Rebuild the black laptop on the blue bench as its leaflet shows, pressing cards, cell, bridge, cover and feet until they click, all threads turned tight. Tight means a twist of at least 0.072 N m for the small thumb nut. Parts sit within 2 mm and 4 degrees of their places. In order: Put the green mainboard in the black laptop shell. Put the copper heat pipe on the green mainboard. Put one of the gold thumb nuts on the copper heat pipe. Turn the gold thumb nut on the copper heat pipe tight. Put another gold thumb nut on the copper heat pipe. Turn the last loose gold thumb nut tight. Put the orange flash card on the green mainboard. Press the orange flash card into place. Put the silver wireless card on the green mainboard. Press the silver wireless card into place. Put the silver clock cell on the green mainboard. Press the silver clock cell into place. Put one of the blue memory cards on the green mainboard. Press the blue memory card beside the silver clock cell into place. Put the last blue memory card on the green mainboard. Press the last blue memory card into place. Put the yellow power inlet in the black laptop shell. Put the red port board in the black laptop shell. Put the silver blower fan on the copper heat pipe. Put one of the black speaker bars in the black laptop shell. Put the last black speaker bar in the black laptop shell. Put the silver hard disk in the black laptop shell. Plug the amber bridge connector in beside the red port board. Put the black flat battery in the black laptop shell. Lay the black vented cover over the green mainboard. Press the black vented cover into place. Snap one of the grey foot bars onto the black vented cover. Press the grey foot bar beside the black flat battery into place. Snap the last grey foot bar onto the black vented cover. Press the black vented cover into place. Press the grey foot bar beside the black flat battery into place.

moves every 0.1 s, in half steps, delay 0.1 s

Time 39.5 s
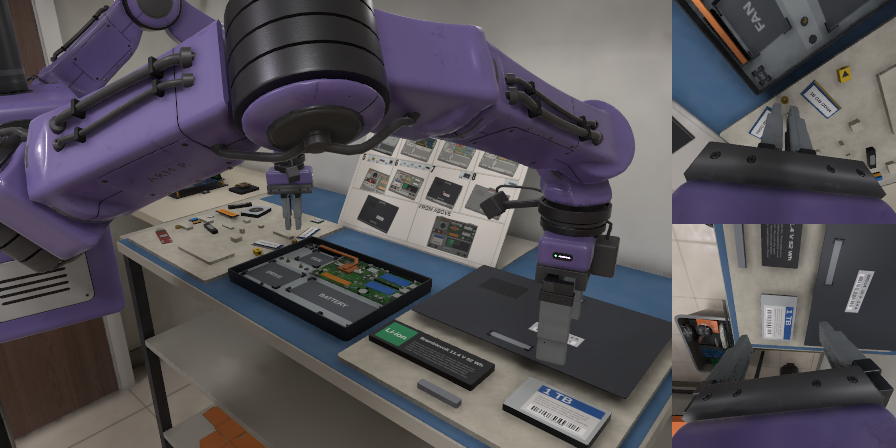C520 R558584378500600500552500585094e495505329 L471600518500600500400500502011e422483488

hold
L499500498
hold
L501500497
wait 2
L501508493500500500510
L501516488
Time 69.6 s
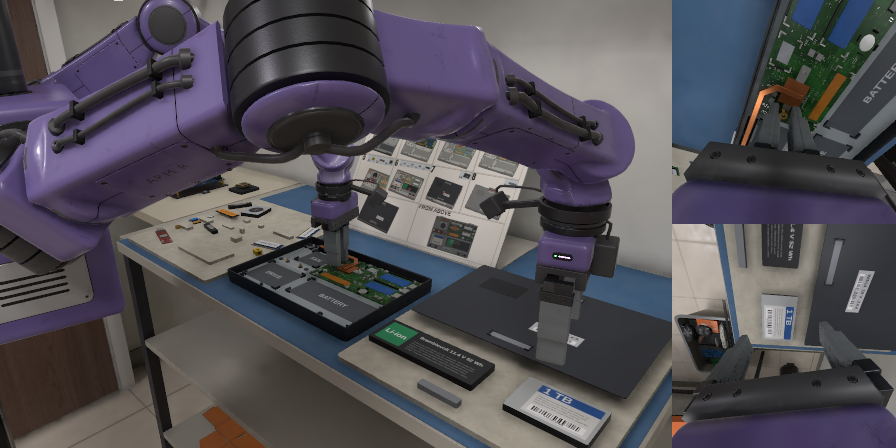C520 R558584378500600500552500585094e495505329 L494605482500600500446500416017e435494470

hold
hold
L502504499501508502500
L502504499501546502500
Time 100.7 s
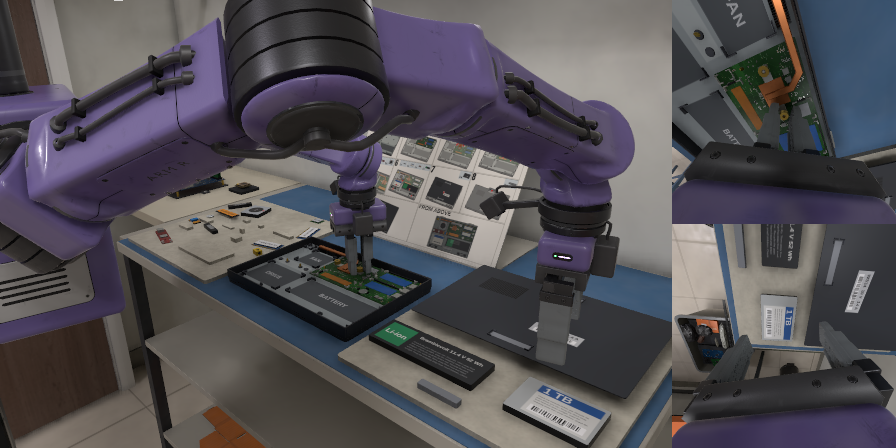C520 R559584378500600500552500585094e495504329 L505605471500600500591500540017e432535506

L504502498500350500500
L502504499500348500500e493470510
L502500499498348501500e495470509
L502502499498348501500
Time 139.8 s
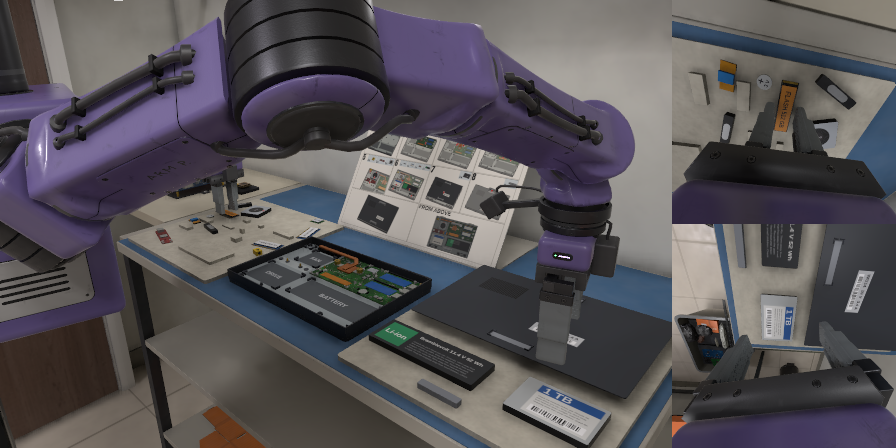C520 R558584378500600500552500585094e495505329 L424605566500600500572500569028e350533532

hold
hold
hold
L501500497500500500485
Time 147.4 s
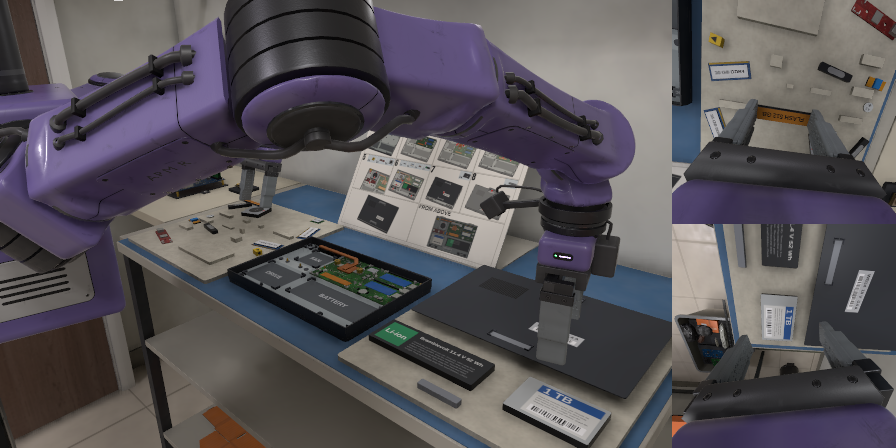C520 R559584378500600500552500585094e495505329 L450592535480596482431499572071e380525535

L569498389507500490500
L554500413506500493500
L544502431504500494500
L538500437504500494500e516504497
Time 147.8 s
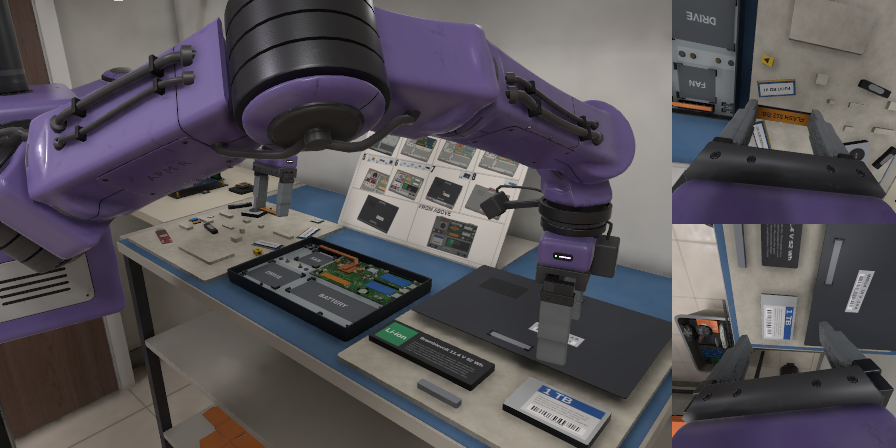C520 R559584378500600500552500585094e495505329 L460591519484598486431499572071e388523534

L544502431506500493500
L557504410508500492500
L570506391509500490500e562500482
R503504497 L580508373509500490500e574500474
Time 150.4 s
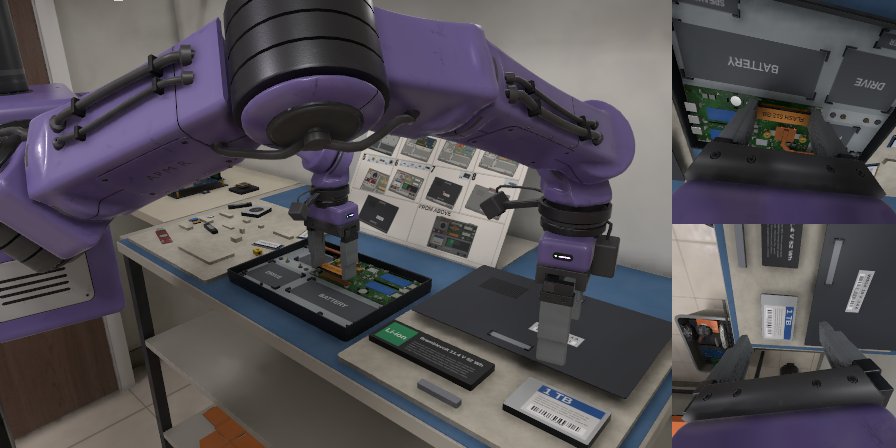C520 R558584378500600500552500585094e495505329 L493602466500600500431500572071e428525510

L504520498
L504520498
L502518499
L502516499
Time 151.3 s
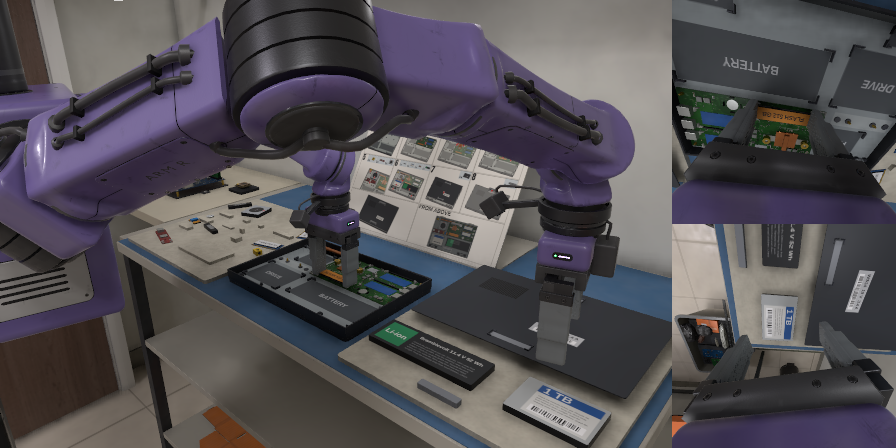C520 R558584378500600500552500585094e495505329 L493606466500600500431500572071e429527510

hold
L502500499
L504496500
L505494502
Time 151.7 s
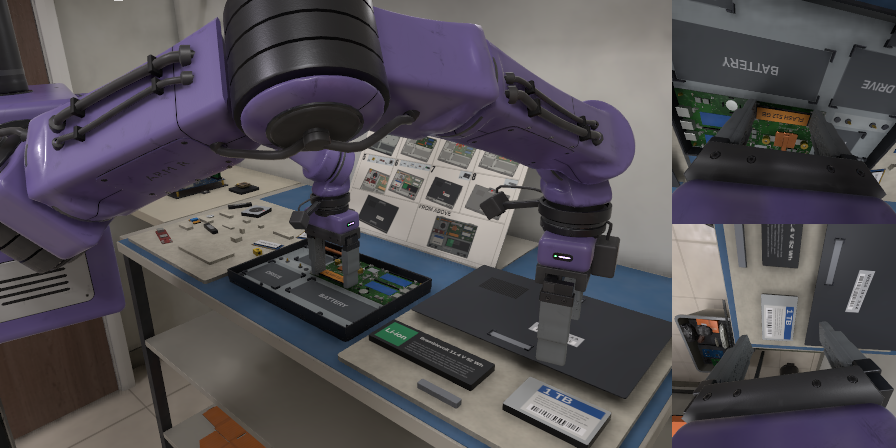C520 R558584378500600500552500585094e495505329 L493606466500600500431500572075e429527510

L509494505
hold
hold
hold
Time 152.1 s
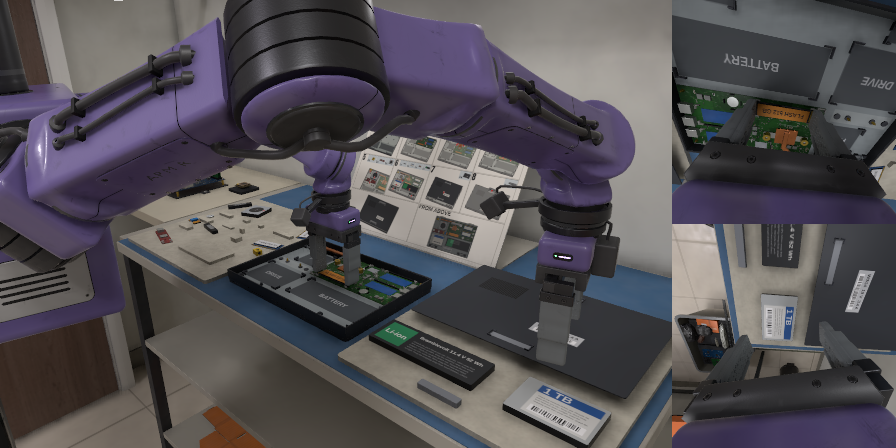C520 R558584378500600500552500585094e495505329 L494605467500600500431500572075e429526510

hold
hold
L504502498500500500460
L504502498500500500460
L504502498500500500460
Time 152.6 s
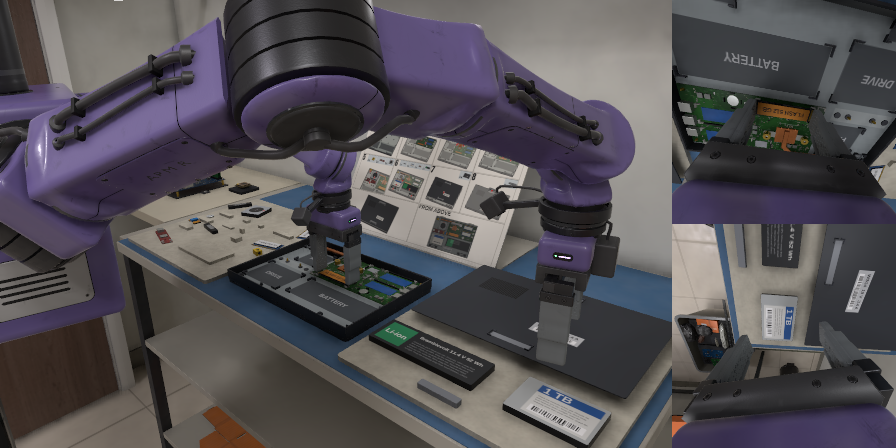C520 R558584378500600500552500585094e495505329 L494605467500600500431500572048e429526510

L502502499501500502465
Le486510517
hold
L502506499
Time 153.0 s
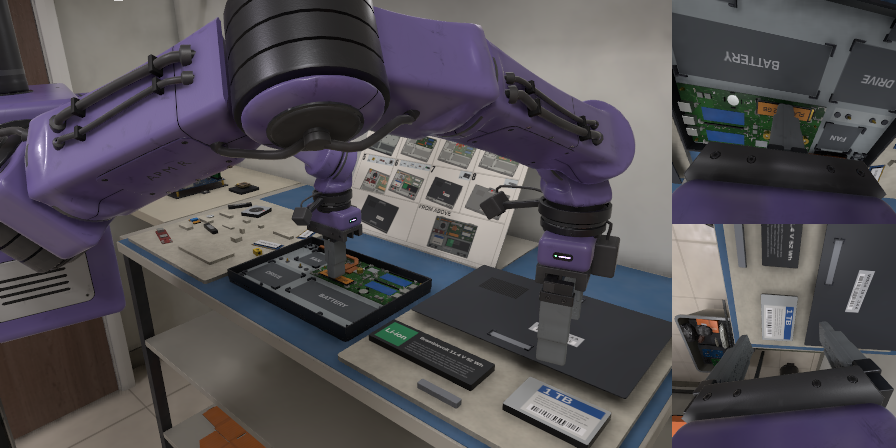C520 R558584378500600500552500585094e495505329 L494605467500600500431500572000e429527510

L502512499
L502518499
L501524497
L501528497
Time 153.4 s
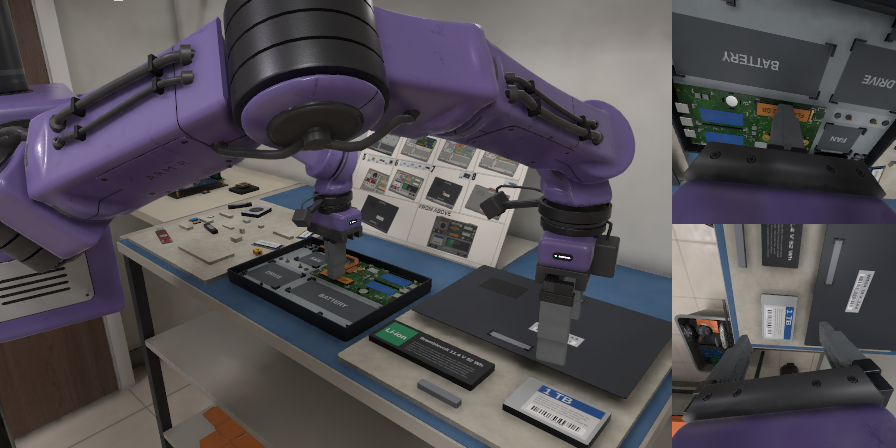C520 R558584378500600500552500585094e495505329 L494605467500600500431500572000e429528510

L501534497
L501536497
L503536497
L503532497
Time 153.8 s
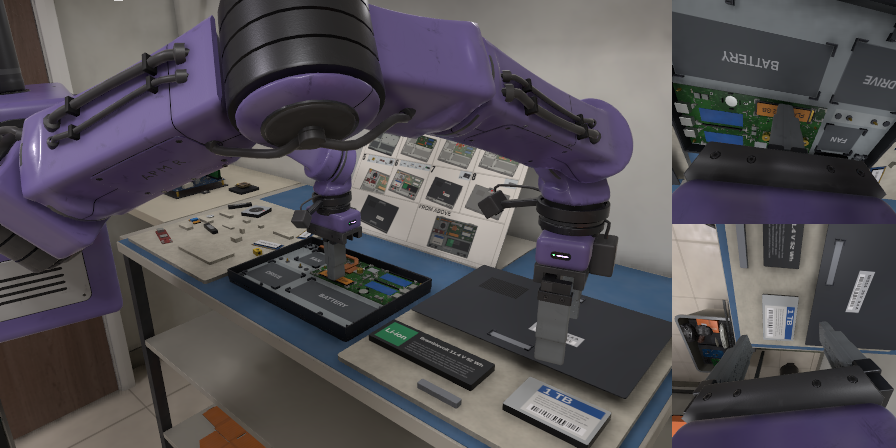C520 R558584378500600500552500585094e495505329 L494606467501600501431500572000e429528510

L503526497
L501518497
L501512497
L501508497
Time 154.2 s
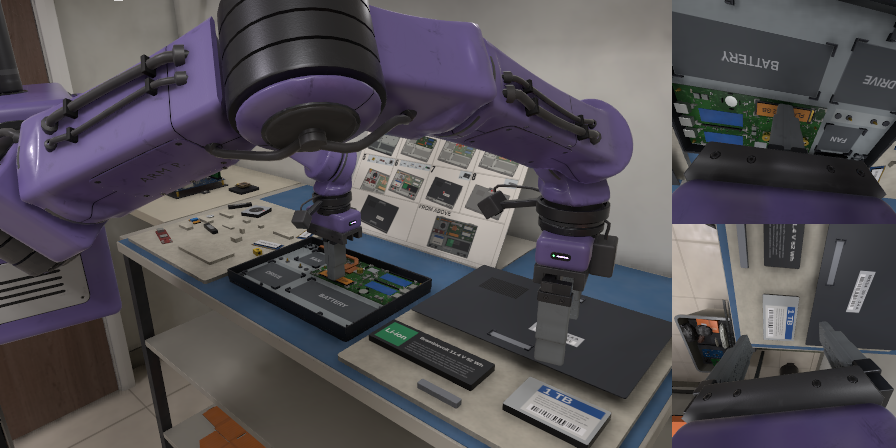C520 R558584378500600500552500586094e495505330 L494606467500600501431499572000e429528510

L501508497498500501500
hold
L503508497
hold
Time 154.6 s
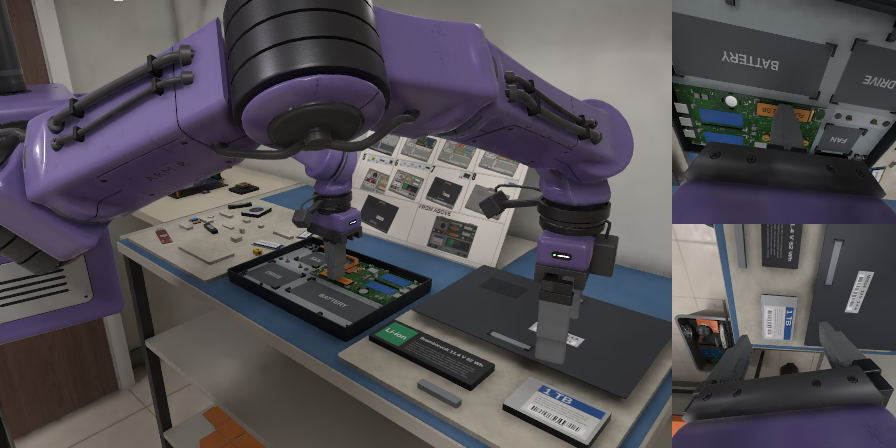C520 R558584378500600500552500585094e495505330 L494606467500600500431500572000e429527510

hold
L503496497500500500531
L502480499
L502460510e474484526
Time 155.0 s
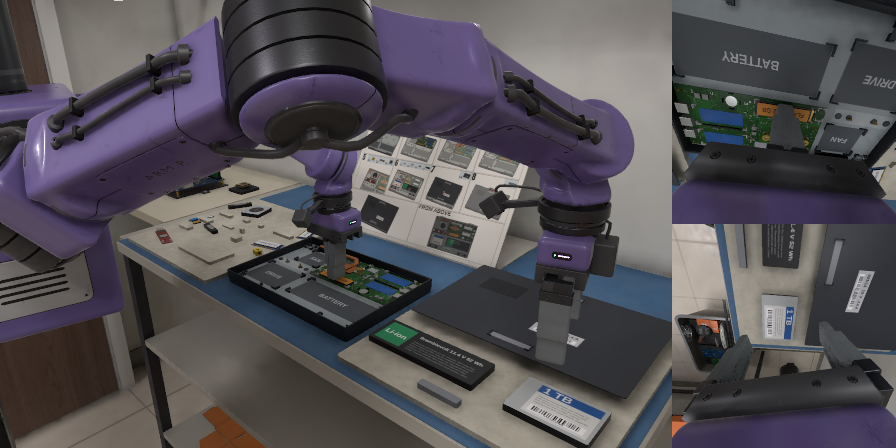C520 R558584378500600500552500585094e495505329 L494605467500600500431500572027e429526510

L499442529500498500500e463476536
L495442563e449476548
L489452599501496502500e436480559
L487464635501496502500e424488566
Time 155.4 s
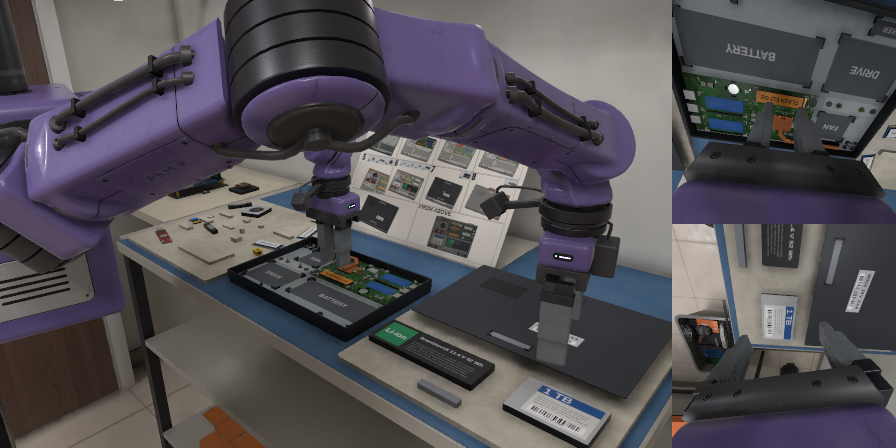C520 R558584378500600500552500585094e495505329 L494598471500600500430500572031e426524512

L486474652501494502500e416498567
L486482652500494500500e420506561
L486488637500494500500e428510551
L486494609e441508539
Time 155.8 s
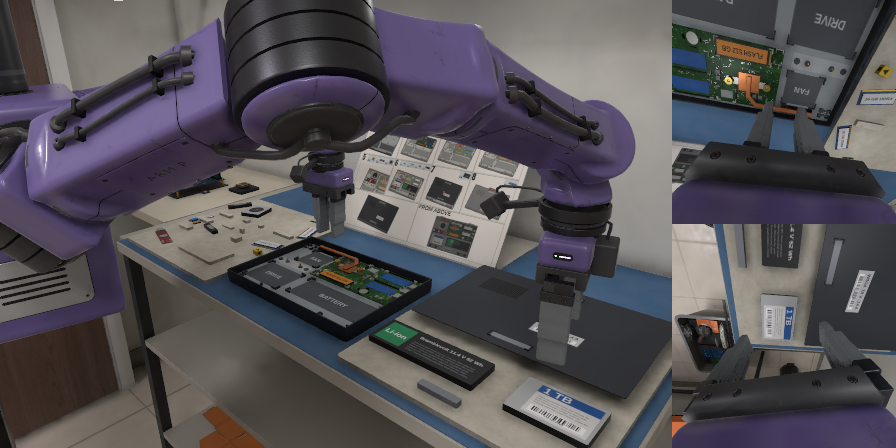C520 R558584378500600500552500585094e495505329 L491592496500600500428500570031e414522523

L491498585e454508529
L493500575503498501500e462510523
L494502581503496501500e466516522
L489506605
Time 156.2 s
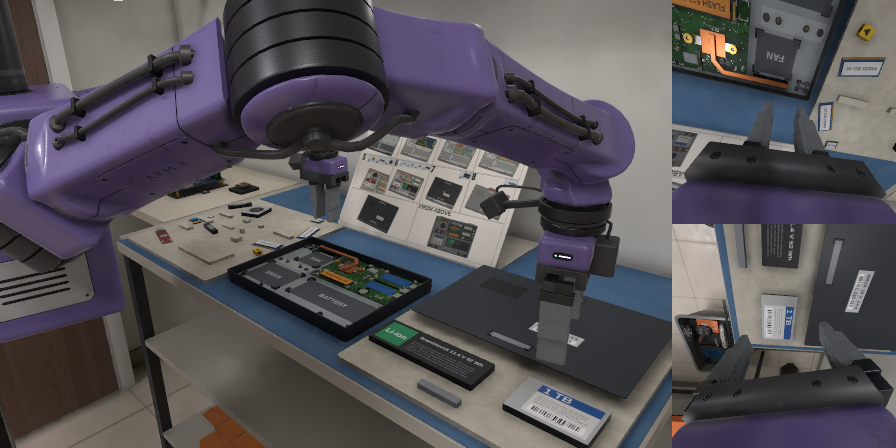C520 R559584378500600500552500585094e495505329 L489591511500600500427500568031e409523526

L487510630500494500500
L484518649500494500500
L482526654500494500500e474528516
L484532638e485534511
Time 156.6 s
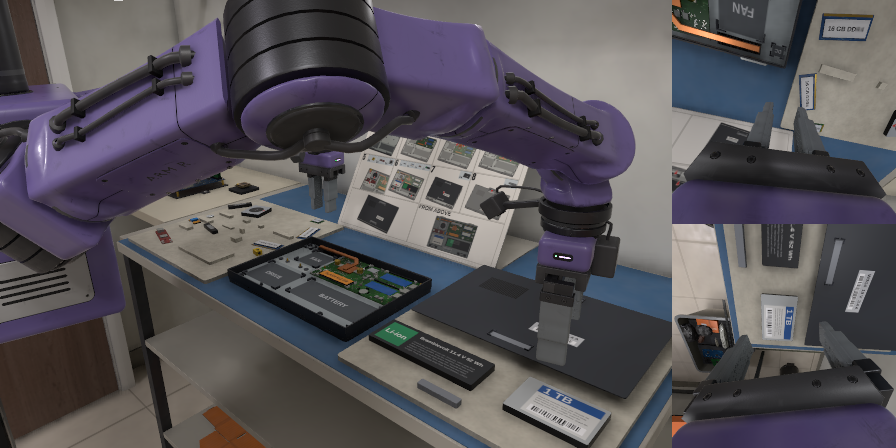C520 R558584378500600500552500585094e495505329 L487592528500600500425500567031e406525528

L486538613502496499500e492536508
L491540574
L496540541
L500528515
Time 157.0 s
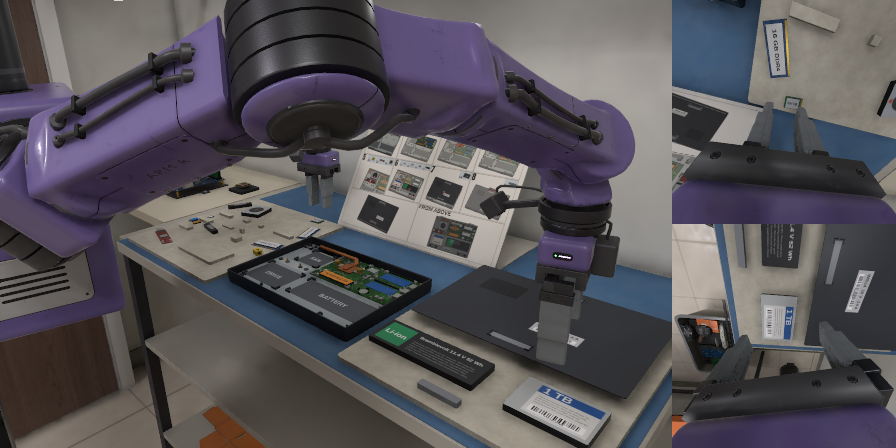C520 R558584378500600500552500585094e495505329 L485598549500600500424500565031e406530528

hold
L502506499
hold
hold
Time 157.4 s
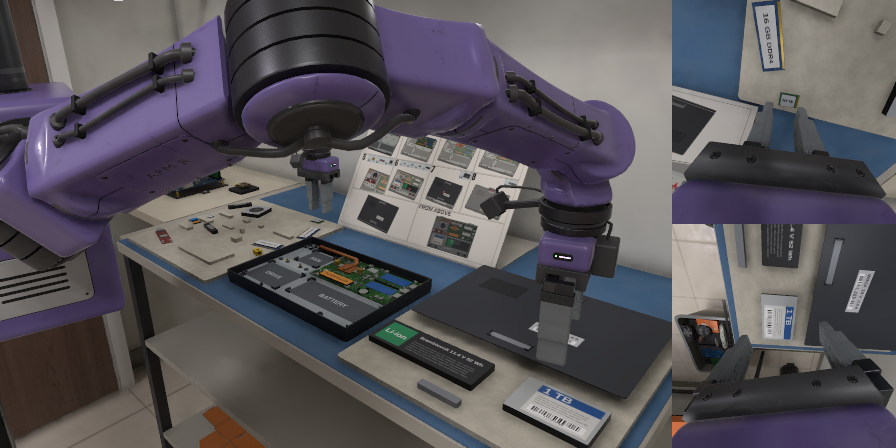C520 R558584378500600500552500585094e495505329 L485601550500600500424500565031e406531528

hold
hold
hold
L500502496
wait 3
L497508497
L491516495498500501500
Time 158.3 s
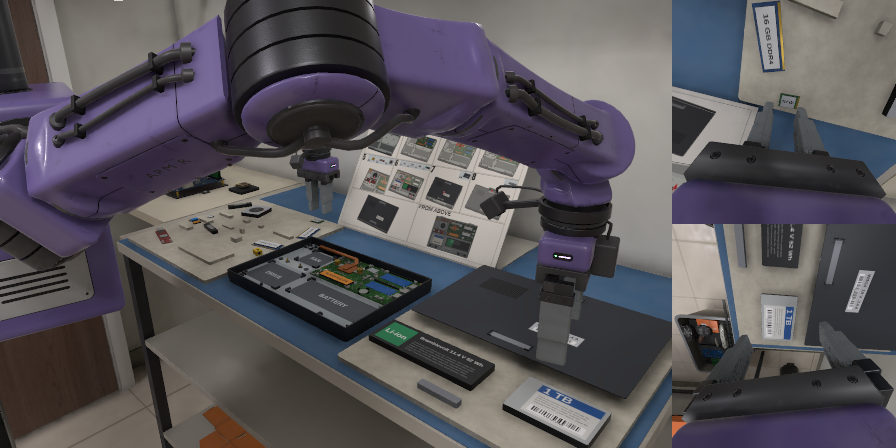C520 R558584378500600500552500585094e495505329 L485601550500600500424500565031e406531528

L489526494
L489530494
L493530494
L497526497
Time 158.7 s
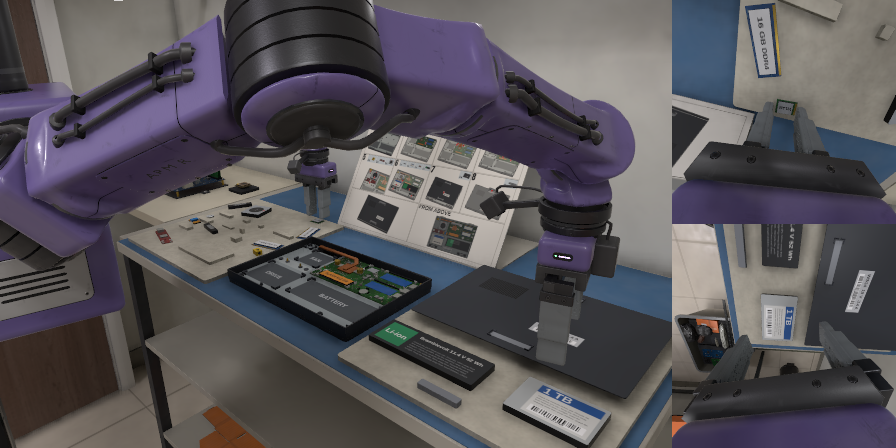C520 R558584378500600500552500585094e495505329 L483605550500600500424500565031e405532529

hold
L501510497
hold
hold
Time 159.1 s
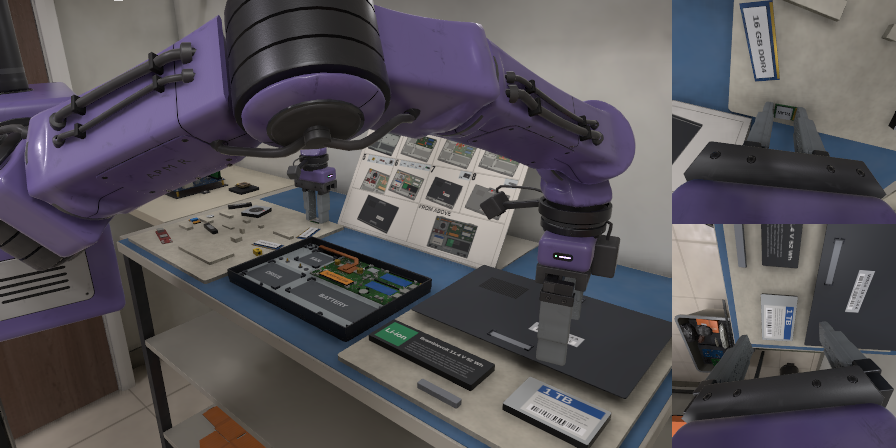C520 R558584378500600500552500585094e495505329 L483607550500600500424500565031e404533529

hold
L501500497500500500485
hold
hold
hold
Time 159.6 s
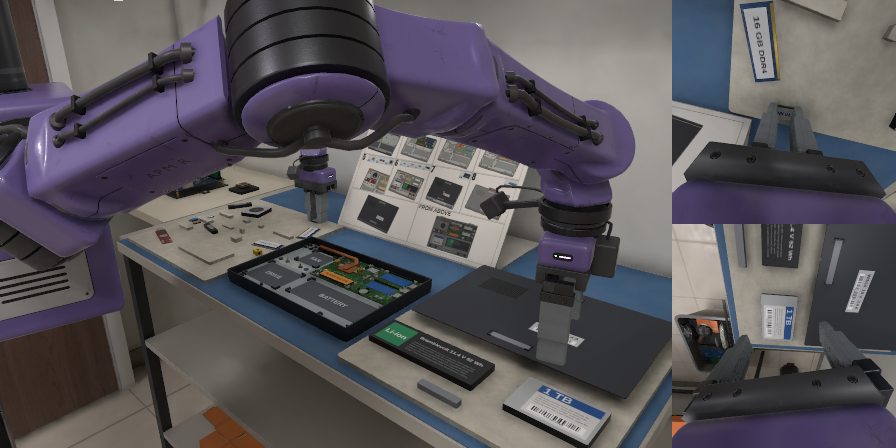C520 R558584378500600500552500585094e495505329 L483607549500600500424500565021e404533529

hold
L501490497500500500493
L501476497501500502504
L504454489
L510440474e493480503
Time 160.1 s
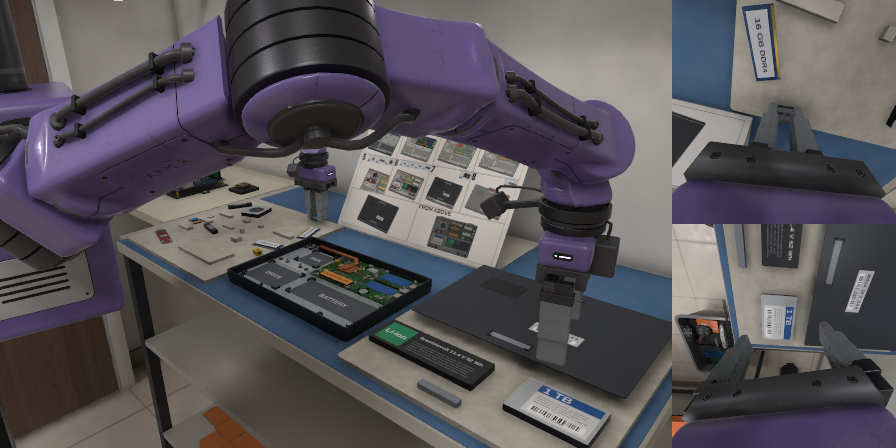C520 R558584378500600500552500585094e495505329 L483604549500600500424500565021e404531529

L523442442500502500500e498482501
L536450408500504500500e511484495
L549462378e525484487
L556470360500506500500e535484480
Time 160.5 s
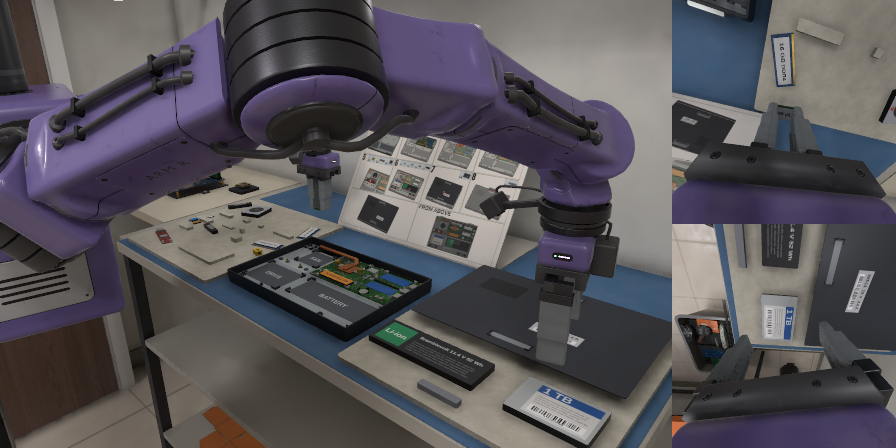C520 R558584378500600500552500585094e495505329 L487595538500600500425500566021e406527528

L556480358e538486477
L550488369500506500500e542492475
L539496395
L531500421
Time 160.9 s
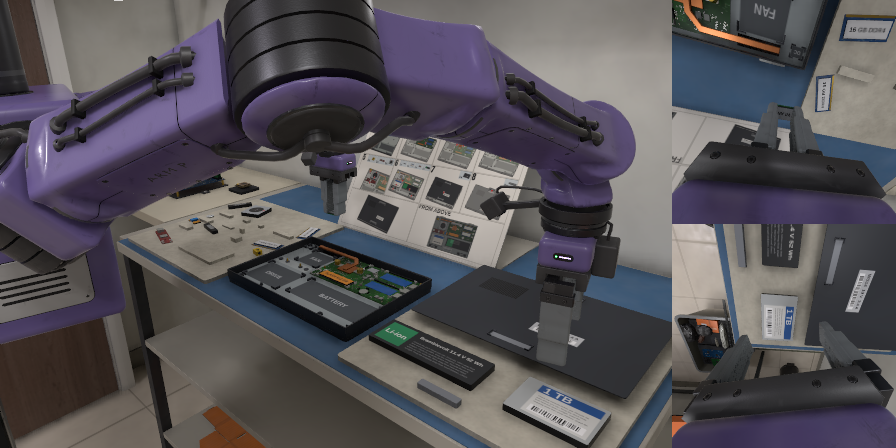C520 R559584378500600500552500585094e495505329 L495593517500600500427499568021e415525523

L529502431498502501500
L531502425498504501500
L540504402e532506473
L549508378499506498500e546506460
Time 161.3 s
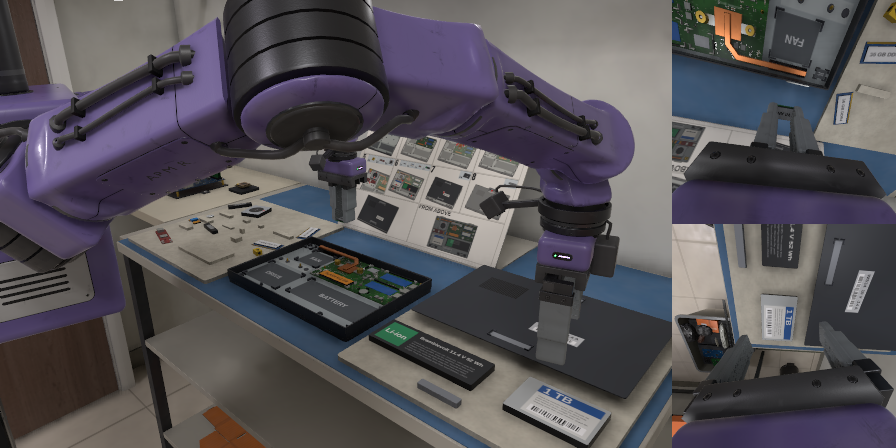C520 R558584378500600500552500585094e495505329 L500593505499600500428500569021e421524518

L555516360e556514449
L557524357502506499500e560516437
L550532371500506500500
L541538395
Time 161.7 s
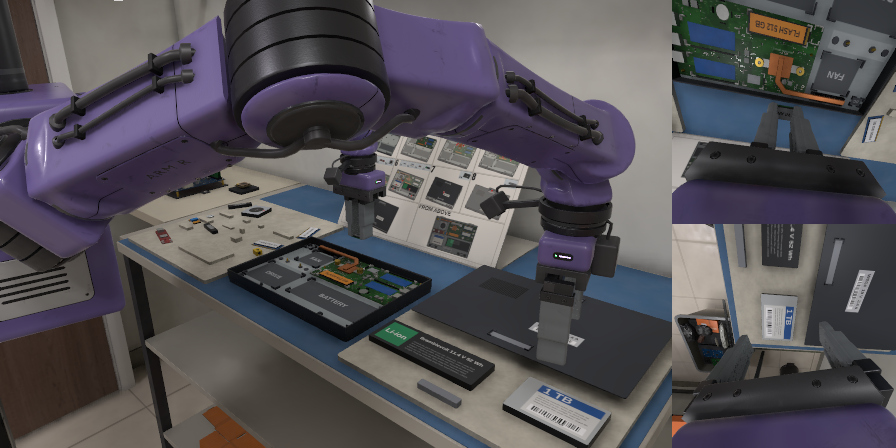C520 R558584378500600500552500585094e495505329 L508595483499600500430499571021e432526506

L529540431
L516540462
L509530485
hold
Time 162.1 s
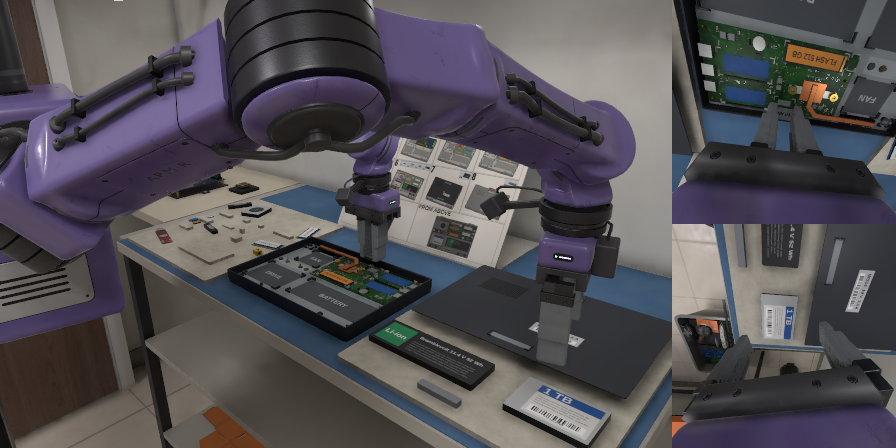C520 R558584378500600500552500585094e495505329 L512601475499600500430500572021e436529500

hold
hold
hold
L504508498502500499500
L504514498
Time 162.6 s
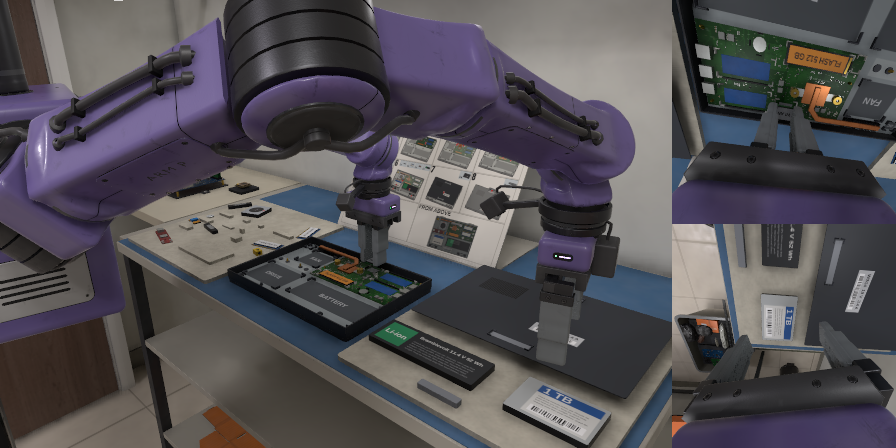C520 R558584378500600500552500585094e495505329 L512602475500600500430500572021e436530500

L504520498
L504520498
L504518498
L502516499
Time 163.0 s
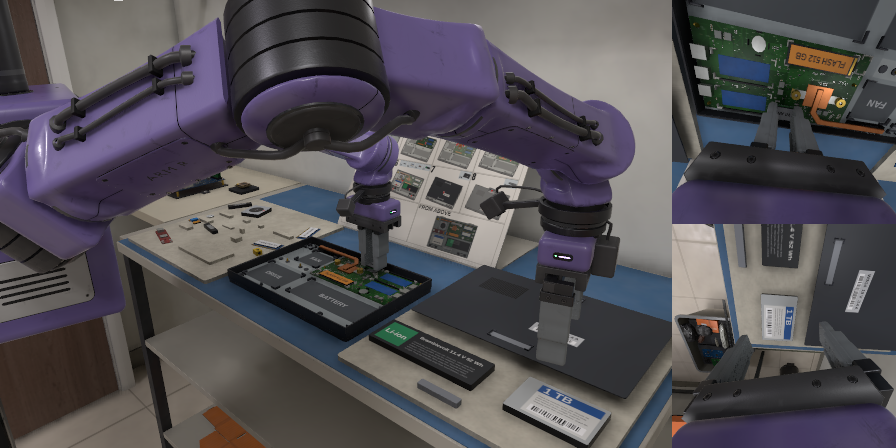C520 R558584378500600500552500585094e495505329 L512605474500600500430500572021e437531499

L502512499
hold
hold
L504504498
